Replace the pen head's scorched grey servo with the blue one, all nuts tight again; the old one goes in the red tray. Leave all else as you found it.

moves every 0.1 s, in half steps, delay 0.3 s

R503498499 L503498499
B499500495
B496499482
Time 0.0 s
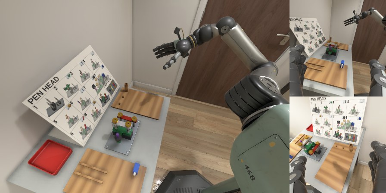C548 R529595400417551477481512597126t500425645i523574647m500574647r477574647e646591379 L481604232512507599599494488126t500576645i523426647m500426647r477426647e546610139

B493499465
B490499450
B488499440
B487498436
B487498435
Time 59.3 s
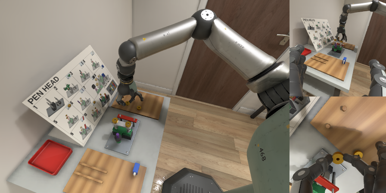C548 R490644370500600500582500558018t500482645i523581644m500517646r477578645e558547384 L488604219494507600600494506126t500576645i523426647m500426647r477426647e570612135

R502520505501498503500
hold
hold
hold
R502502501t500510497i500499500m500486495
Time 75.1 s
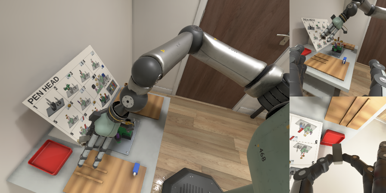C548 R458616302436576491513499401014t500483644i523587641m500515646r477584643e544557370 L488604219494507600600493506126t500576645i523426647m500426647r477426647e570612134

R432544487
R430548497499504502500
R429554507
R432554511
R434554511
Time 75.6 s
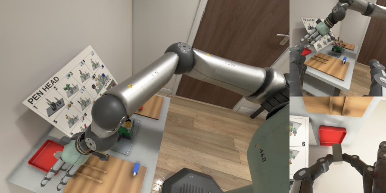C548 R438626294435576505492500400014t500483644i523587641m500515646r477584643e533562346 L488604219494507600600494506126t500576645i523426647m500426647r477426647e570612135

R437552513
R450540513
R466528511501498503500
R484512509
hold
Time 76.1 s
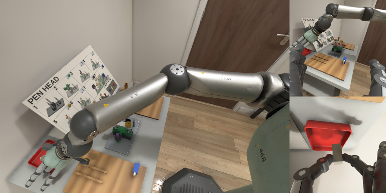C548 R421641296435576505492499400014t500483644i523587641m500515646r477584643e529572333 L488604219494507600600494506126t500576645i523426647m500426647r477426647e570612135

hold
R504498501
hold
R504504501
R504508501
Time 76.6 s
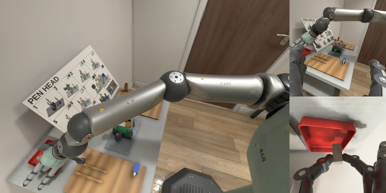C548 R418643296435576505493500400014t500483644i523587641m500515646r477584643e529574331 L488604219494507600600494506126t500576645i523426647m500426647r477426647e570612135

R503508503
R502506501
R502506501
R504508500
R504508501
R503508503
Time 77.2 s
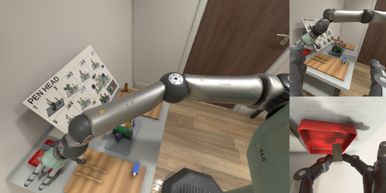C548 R418645296435576505493500400014t500483644i523587641m500515646r477584643e529575330 L488604219494507600600494506126t500576645i523426647m500426647r477426647e570612135

R504508501
R504508501
R504506501
R504506501
R504508501
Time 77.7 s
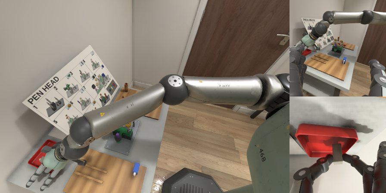C548 R418648296435576504493500400014t500483644i523587641m500515646r477584643e529577330 L488604219494507600600494506126t500576645i523426647m500426647r477426647e570612135

R504508501
R504506501
R504506501
R504504501
hold
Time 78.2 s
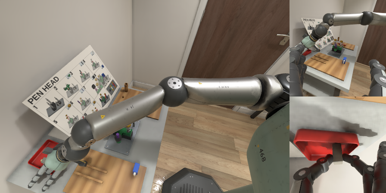C548 R418651296435576505493500400014t500483644i523587641m500515646r477584643e529578329 L488604219494507600600494506126t500576645i523426647m500426647r477426647e570612135

hold
R504500501t500508497i500501500m500488495r500502499
R504502501t500501500m500499500r500501500
Rt500499500m500501500
Rt500499500
Rt500499500m500500499r500499500
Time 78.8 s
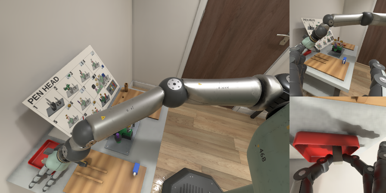C548 R418651296435575505493500400014t500483644i523587641m500515646r477584643e529579329 L488604219494507600600494506126t500576645i523426647m500426647r477426647e570612135

R502496501t500499500i500501500m500501500r500501500
R504492501t500495500i500502499m500505500r500504498
R504486501t500490500i500508494m500510500r500511493e498488489
R503470503t500489500i500506495m500511500r500510493
R509454499i500511491r500506495
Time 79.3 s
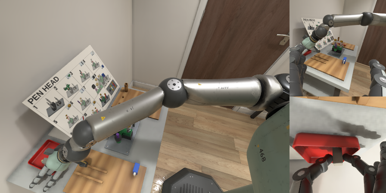C548 R418652296435576505493500400019t500481645i523589640m500518646r477584643e529579329 L488604219494507600600494506126t500576645i523426647m500426647r477426647e570612135

R529444498500498500500i500510492r500509493
R555444491500494500500i500509493r500509493
R578454487500490500500i500507494
R594468482499488497500r500504497
R601474481499488497500r500504497
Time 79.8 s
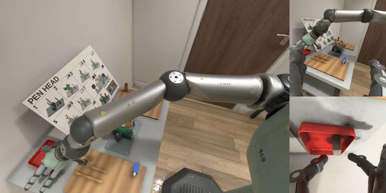C548 R422642296434575504494500400041t500470645i523597634m500529646r477594636e530570337 L488604218494507600600494506126t500576645i523426647m500426647r477426647e570612135

R602476479501488498500i500503497e517480551
R602478479500486500500e516480547
R603478481500486500500e516484542
R600484491501484498500r500502498e520490544
R596486496501478498500i500503497e524492550
